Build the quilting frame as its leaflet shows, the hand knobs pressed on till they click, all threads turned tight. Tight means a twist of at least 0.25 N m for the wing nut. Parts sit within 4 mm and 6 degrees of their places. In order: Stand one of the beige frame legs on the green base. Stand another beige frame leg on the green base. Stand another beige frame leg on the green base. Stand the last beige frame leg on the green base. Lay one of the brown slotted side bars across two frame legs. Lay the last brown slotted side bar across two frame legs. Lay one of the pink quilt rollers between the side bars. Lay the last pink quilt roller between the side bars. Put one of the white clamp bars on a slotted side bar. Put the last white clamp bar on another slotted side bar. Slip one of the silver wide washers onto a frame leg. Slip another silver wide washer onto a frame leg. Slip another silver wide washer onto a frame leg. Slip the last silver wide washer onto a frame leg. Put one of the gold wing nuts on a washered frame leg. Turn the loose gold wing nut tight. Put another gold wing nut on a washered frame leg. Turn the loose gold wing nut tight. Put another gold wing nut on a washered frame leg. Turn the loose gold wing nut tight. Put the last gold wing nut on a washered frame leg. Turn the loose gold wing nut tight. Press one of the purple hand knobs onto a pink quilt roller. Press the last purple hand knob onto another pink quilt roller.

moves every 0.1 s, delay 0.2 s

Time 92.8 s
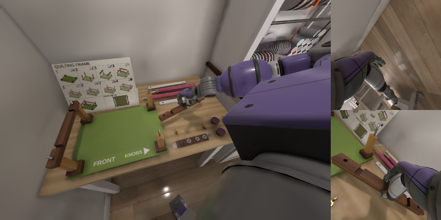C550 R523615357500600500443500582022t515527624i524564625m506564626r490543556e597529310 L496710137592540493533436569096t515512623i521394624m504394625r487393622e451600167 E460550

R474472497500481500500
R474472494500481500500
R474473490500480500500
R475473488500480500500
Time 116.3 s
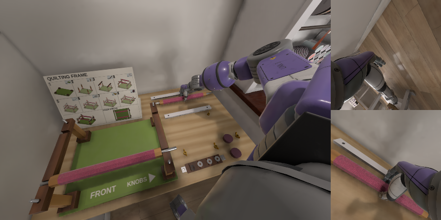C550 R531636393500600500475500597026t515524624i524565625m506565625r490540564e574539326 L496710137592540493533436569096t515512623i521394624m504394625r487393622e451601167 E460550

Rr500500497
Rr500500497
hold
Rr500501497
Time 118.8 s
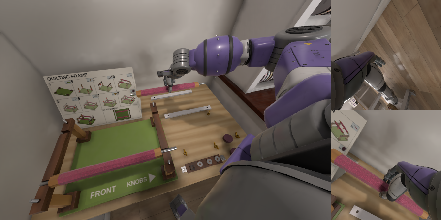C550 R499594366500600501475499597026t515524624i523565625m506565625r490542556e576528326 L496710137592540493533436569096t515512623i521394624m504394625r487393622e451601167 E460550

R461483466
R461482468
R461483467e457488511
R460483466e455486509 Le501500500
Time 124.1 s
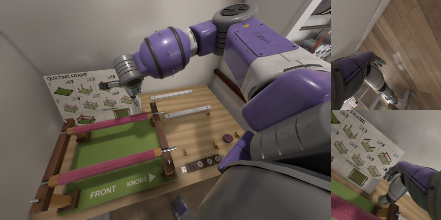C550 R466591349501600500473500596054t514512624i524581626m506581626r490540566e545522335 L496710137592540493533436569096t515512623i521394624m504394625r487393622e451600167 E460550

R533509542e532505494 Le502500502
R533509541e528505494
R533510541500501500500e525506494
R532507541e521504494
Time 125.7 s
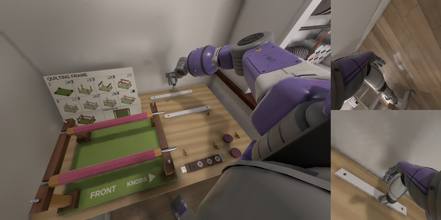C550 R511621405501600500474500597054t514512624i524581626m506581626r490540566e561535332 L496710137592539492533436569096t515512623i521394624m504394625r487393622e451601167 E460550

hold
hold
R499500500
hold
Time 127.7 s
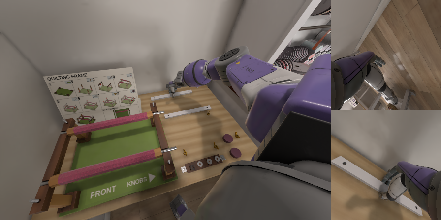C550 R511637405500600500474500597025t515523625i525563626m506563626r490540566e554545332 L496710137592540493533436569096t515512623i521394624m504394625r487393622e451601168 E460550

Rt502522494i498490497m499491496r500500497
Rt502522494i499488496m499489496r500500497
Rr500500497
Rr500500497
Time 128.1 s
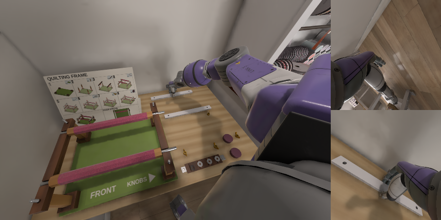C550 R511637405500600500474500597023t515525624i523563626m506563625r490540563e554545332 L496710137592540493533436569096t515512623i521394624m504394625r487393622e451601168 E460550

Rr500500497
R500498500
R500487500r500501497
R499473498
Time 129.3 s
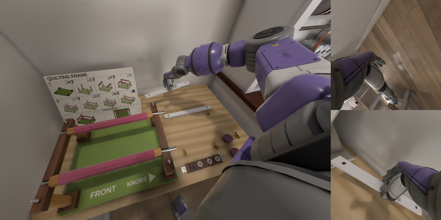C550 R502611391499600500453499588023t515525625i525562626m506563626r490542556e568532330 L496710137592540493533436569096t515512623i521394624m504394625r487393622e451601167 E460550

R477474463499482500500
R476473463499482500500
R476473462499482500500
R476473462499481500500
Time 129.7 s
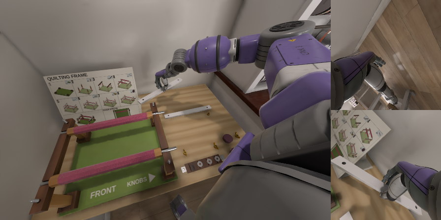C550 R493600376499600501432499573023t515525625i525562626m506563626r490542556e573528327 L496710137592540493533436569096t515512623i521394624m504394625r487393622e451601168 E460550

R477474464499482500500e498489501
R476473463499482500500
R478475466500483500500
R481479471500486500500
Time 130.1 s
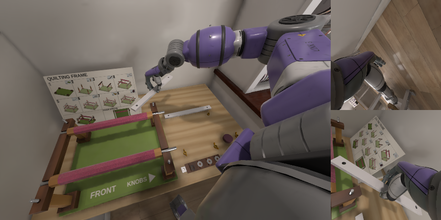C550 R483589360499600500415499553023t515525625i525562626m506563626r490542556e574525327 L496710137592540493533436569096t515512623i521394624m504394625r487393622e451601167 E460550

R489488483499492500500
hold
hold
hold
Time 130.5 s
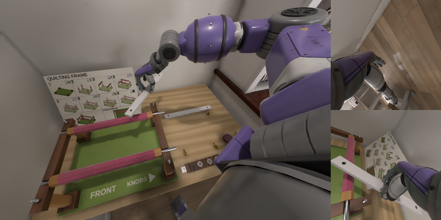C550 R477582351500600500408500539023t515525625i525562626m506563626r490542556e572522328 L496710137592540493533436569096t515512623i521394624m504394625r487393622e451601167 E460550

hold
hold
R500501500
hold
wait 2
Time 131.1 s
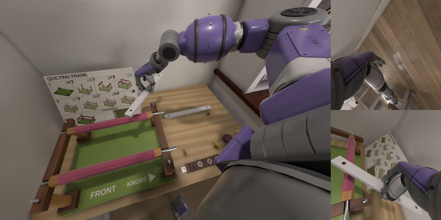C550 R477582351499600500408500539023t515525625i525562626m506563626r490542556e572522328 L496710137592540493533436569096t515512623i521394624m504394625r487393622e451601167 E460550

B498502502
B494507508
B487514516
B481521524
B475526531
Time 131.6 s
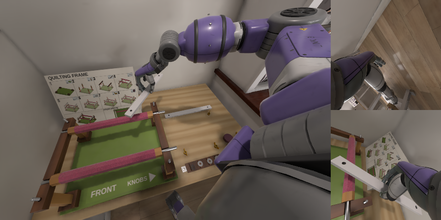C550 R477583350499600499408500539023t515525625i525562626m506563626r490542556e572522327 L496710137592540492533436569096t515512623i521394624m504394625r487393622e451601167 E460550

B471530537
B469533540
B469534541
B469533539
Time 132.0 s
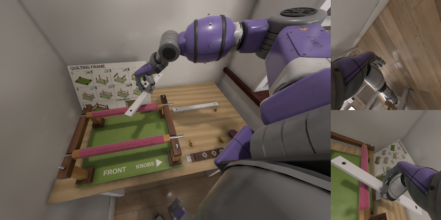C550 R477583351500600499408500539023t515525625i525562626m506563626r490542556e570522326 L496710137592540492533436569096t515512623i521394624m504394625r487393622e451601164 E460550

B472529536
Rt503522493i497488496m500490496r499501500 B476525530
B481520525
B487514517
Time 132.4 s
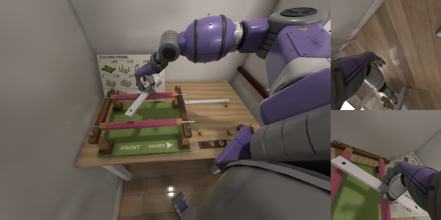C550 R477582351500600500408500539023t515525625i525562626m506563626r490542556e571522327 L496710138592540493533436569096t515512623i521394624m504394625r487393622e451601166 E460550

hold
hold
hold
hold
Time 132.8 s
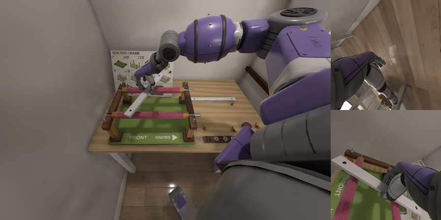C549 R477582351500600500408500539022t515525624i524562626m507563626r489543556e572522328 L496710138592540493533436569096t515512623i521394624m504394625r487393622e451601168 E460550

hold
hold
hold
hold
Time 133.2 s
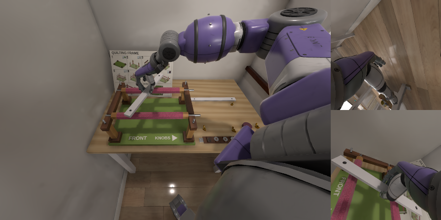C550 R477583351499600500408500539022t515525624i524562626m507563626r489543556e572522328 L496710137592540493533436569096t515512623i521394624m504394625r487393622e451601168 E460550

R495491500500499500500
R488484499500497500500
R474489499500493500500
R460500499500489500500
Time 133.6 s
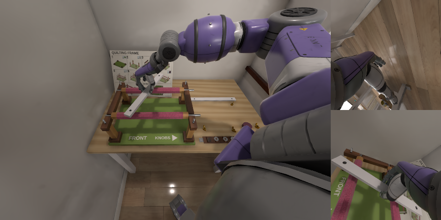C550 R475580351499600500407500538022t515525624i524562626m507563626r489543556e570521328 L496710137592540493533436569096t515512623i521394624m504394625r487393622e451601167 E460550

R453507499500487500500
R450508499500487500500
R451508499500487500500e449502509
R452507498501487501500e452503505
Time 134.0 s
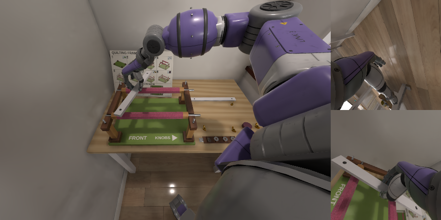C550 R462580350500600499403500525022t515525624i524562626m507563626r489543556e558520332 L496710137592540493533436569096t515512623i521394624m504394625r487393622e451601167 E460550

R454507498501488501500
R458508499500489501500
R471511500500492500500
R484512500
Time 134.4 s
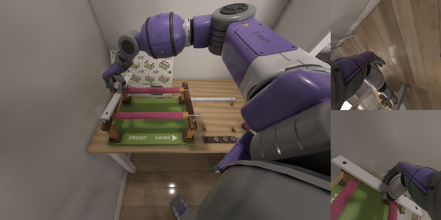C550 R442583350500600499400500507022t515525624i524562626m507563626r489543556e538522335 L496710138592540493533436569096t515512623i521394624m504394625r487393622e452601168 E460550

R495508500501499501500
hold
hold
R500500500
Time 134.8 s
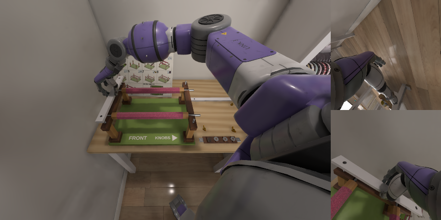C550 R434588350500600500400500500022t515525624i524562626m507563626r489543556e529526335 L496710137592540493533436569096t515512623i521394624m504394625r487393622e452601168 E460550

hold
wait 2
R500501500
R499502500
R498503500
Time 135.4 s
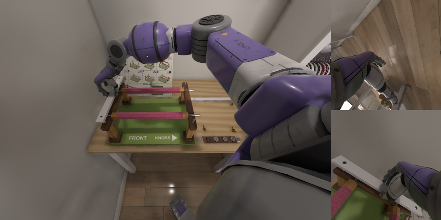C550 R434588350499600500400499500022t515525624i524562626m507563626r489543556e529526335 L496710137592540493533436569096t515512623i521394624m504394625r487393622e452601168 E460550

R498504500500499500500
R498505500t502522494i499489497m499490496
R499505500
R500504500
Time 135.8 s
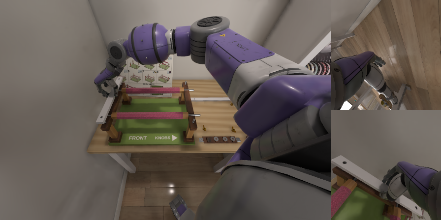C550 R433590350499600500400499499022t515525624i524562626m507563626r489543556e528528335 L496710137592540493533436569096t515512623i521394624m504394625r487393622e452601168 E460550

R501504500
R501504500
R500502500
hold
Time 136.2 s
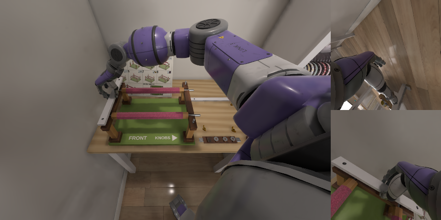C550 R433591350499600500400499499023t515525624i525562626m507563626r489543556e528529335 L496710137592540493533436569096t515512623i521394624m504394625r487393622e452601168 E460550

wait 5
R500499500
hold
hold
hold
R500505500
R500511500500501501500
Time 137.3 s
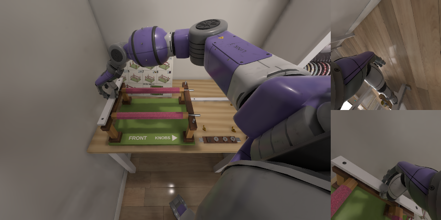C550 R433591350499600500400499499023t515525624i525562626m507563626r489543556e527529335 L496710137592540493533436569096t515512623i521394624m504394625r487393622e452601168 E460550

R500514500
R501512500e499503500
R500506500
hold
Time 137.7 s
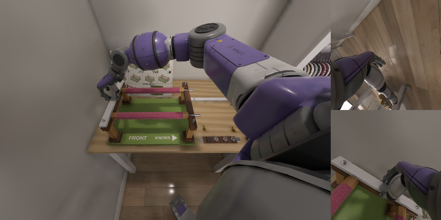C550 R433596350499600500400499500023t515525624i525562626m507563626r489543556e527531335 L496710137592540493533436569096t515512623i521394624m504394625r487393622e452601168 E460550

hold
Rt501517496i498491497m499492497
R500499500t500506499i499497499m500497499
Rt500499500i500501500m500501500
R501496500t500499500i500502500
R502485501500501500500t500499500i500502500m500502500
R506475502500502500500t500498500i500502500m500502500
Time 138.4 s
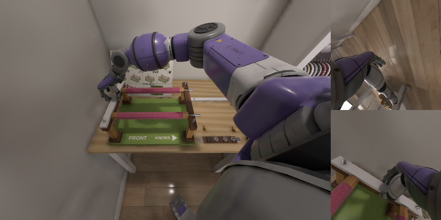C550 R433596350499600500400499500026t515523625i525564626m507564626r489543556e527530334 L496710137592540493533436569096t515512623i521394624m504394625r487393622e452601168 E460550

R522476506500507500500t500495500i500506500m500507500r500499501
R539483511500511500500t500491500i500512500m500512500r500499505e539483502
R551491515499514499500t500489499i499515499m500514499r501497507e548486500
R551497514499515499500t500493499i499510499r501498507e547492497
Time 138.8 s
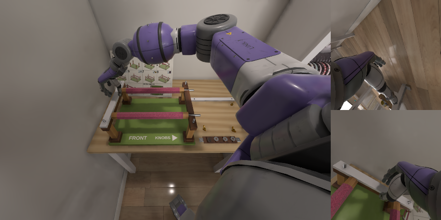C550 R439588351499600500400499507034t515519625i524569626m507569626r489543557e532526335 L496710137592539493533436569096t515512623i521394624m504394625r487393622e452601168 E460550

R553500515500516499500t500498500e549496494
R551499514500515500500r500500503e546498491
R553500515499516500500e545501489
R553501515499516500500t500501500e544503486
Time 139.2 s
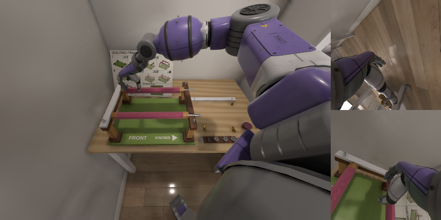C550 R460586357499600500404499528054t515511624i524581625m507581625r490540565e552522334 L496710137592540493533436569096t515512623i521394624m504394625r487393622e451600167 E460550

R553501515500515499500
R551499515500515499500
R553500515500516499500
R553500515500516500500
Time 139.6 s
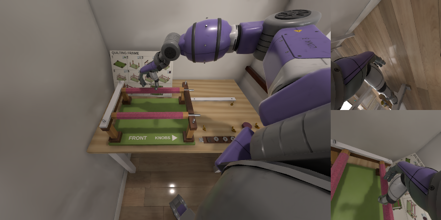C550 R482586363499600500412499548054t515512624i524581625m507581625r490540566e571523328 L496710137592540493533436569096t515512623i521394624m504394625r487393622e451601168 E460550

R551500515500515500500
R553501515500515499500
R552501515500515499500
R553500515500516499500
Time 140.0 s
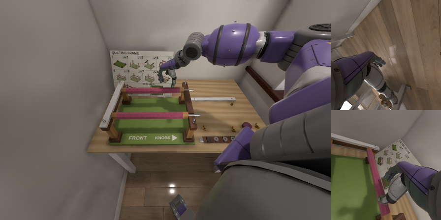C550 R504586370498600500425499567054t515512624i524581625m507581625r490540566e586527319 L496710137592540493533436569096t515512623i521394624m504394625r487393622e451601168 E460550

R552500515499516499500
R552500515500516500500
R552500515500515500500e516511478
R553500515500515499500
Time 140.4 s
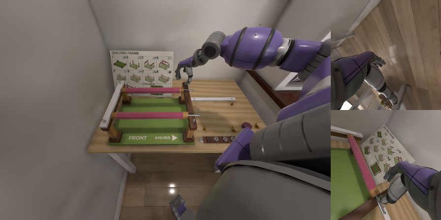C550 R528586377499600500445499583054t515512624i524581625m507581625r490540566e599531307 L496710137592540493533436569096t515512623i521394624m504394625r487393622e451601168 E460550

R552500516500516499500
R552501515500516499500
R551504515500515500500
R552507515500515500500e506506489
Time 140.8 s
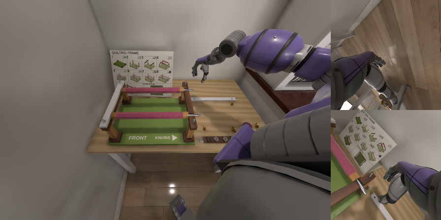C550 R547586382499600500462500592054t515512624i524581625m507581625r490540566e603534301 L496710137592540493533436569096t515512623i521394624m504394625r487393622e451601167 E460550

R550514514500515499500e504506492
R547521514500514499500e502504496
R542530512500513499500e500501499
R537538510500511500500e498501503
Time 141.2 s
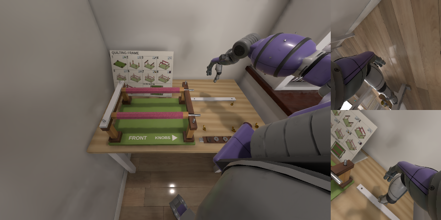C550 R568590388500600500482500598054t515512624i524581625m507581625r490540566e606536297 L496710137592540493533436569096t515512623i521394624m504394625r487393622e451601167 E460550

R528544508501508500500
R520548506501506499500
R513550504501504499500e487491521
R507548503e482490526
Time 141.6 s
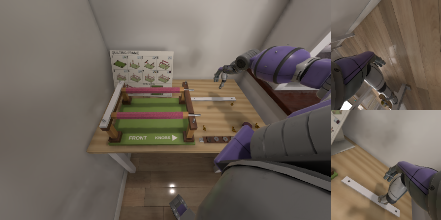C550 R583609392500600500497500600054t515512624i524581625m507581625r490540566e604536300 L496710137592540493533436569096t515512623i521394624m504394625r487393622e451601167 E460550

R502540501500501500500
R500529500
R500515500
R500506500
